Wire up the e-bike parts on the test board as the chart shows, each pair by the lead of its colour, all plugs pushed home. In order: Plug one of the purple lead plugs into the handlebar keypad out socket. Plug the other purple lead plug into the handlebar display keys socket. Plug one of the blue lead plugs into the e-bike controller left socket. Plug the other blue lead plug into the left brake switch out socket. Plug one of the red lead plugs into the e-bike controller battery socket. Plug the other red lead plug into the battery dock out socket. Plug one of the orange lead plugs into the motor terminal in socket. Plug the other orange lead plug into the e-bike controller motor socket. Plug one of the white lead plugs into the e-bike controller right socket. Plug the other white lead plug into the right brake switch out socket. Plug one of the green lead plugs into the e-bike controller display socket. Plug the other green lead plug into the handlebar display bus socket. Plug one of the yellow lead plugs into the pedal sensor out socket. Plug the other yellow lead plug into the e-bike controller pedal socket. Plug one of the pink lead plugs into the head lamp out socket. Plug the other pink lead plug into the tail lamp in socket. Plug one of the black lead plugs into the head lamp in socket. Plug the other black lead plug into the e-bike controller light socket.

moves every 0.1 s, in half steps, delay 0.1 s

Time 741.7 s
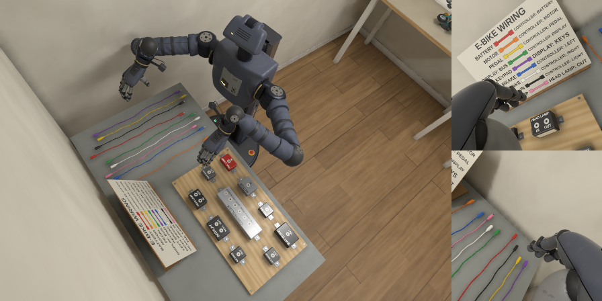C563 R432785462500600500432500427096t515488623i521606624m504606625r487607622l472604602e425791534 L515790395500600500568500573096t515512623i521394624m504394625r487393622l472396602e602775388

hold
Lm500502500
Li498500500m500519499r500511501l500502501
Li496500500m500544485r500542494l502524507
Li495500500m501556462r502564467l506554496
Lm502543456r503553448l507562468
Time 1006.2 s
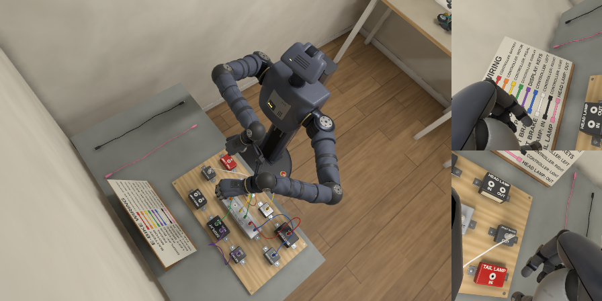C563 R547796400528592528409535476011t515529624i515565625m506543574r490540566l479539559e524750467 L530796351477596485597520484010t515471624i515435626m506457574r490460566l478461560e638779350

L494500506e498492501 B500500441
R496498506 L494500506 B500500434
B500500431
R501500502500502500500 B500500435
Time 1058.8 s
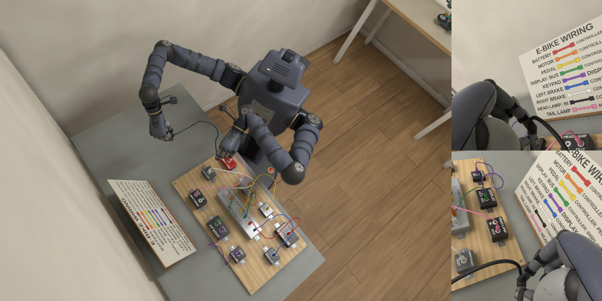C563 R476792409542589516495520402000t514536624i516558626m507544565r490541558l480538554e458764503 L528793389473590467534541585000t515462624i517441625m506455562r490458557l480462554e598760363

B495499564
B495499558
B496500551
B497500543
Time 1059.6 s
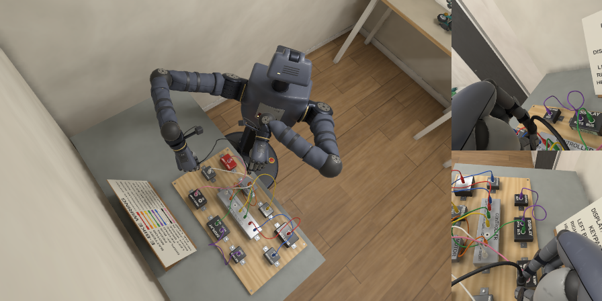C563 R504792381536589528525520405000t514536624i516558626m507544565r490541558l480538554e459765465 L560793377484591460507541591000t515462624i517441625m506455562r490458557l480462554e634760373

hold
hold
B500500500
hold
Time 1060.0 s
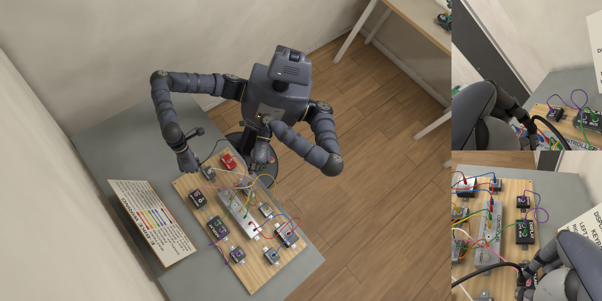C563 R505792380535589528526519405000t514536624i516558626m507544565r490541558l480538554e459765463 L561793377485591460506541591000t515462624i517441625m506455562r490458557l480462554e636760373

hold
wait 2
R502510493499496498500 L497508492502494506500e503494501
R504522482499490496500 L494518483506488511500e505490503
R506534473499484492500 L493528473508484516500e505492503
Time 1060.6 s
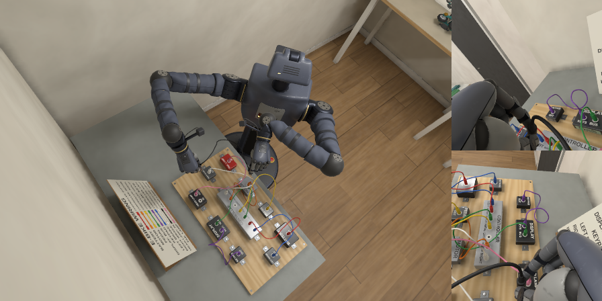C563 R505792380535589528526519405000t514536624i516558626m507544565r490541558l480538554e459765463 L561793377485590460505541591000t515462624i517441625m506455562r490458557l480462554e636760373

R506542466499480490500 L492532469511480521500e504498501
R508546466497478491500 L491534467512478523500e502502499
R508546466497478491500 L492538469512478523500e500518494
R506546468497480491500 L492542471512478523500e498536488
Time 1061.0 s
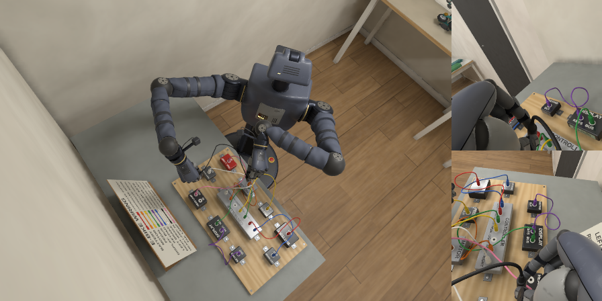C563 R506800374537587532539517409000t514536624i516558626m507544565r490541558l480538554e461768455 L559799371478591464488534593000t514462624i517441625m506455562r490458557l480462554e637759374

R507548470497480491500 L492548471510476524500e497546486
R505548471497478491500 L492554471510476524500e496552487
R505550471497478491500 L491558473512478523500e498552488
R506550473497480491500 L494558477512478523500e501552489
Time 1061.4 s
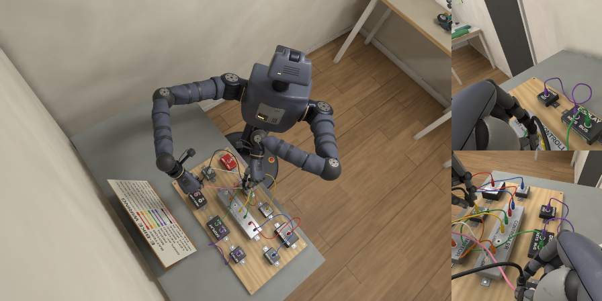C563 R508811366537585537556511418000t514536624i516558626m507544565r490541558l480538554e464774445 L556811364467588467465521591000t514462624i517441625m506455562r490458557l480462554e636768371

R506552475499480490500 L494558477510478524500e501554491
R504554475499478490500 L495562478510478524500e502554493
R505560477497480492500 L495566478511480521500e501556496
R504564480499488496500 L496566480507486515500e503546497
